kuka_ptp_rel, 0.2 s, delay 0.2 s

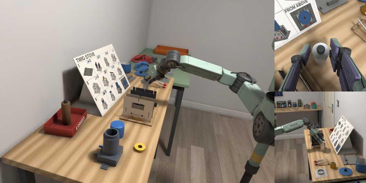R joints 109 92 -77 103 -121 74 54, 575 -571 110, 37 -60 -71, -85 -52 0, 41. Torso joints 590. Camera 752 477 514, -11 -90 -41, -99 8 10

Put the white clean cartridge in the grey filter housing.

PTP_REL {A1 -0.28, A2 1.52, A3 1.78, A4 -0.90, A5 2.11, A6 0.96, A7 -1.19}
GRIP(31.2)
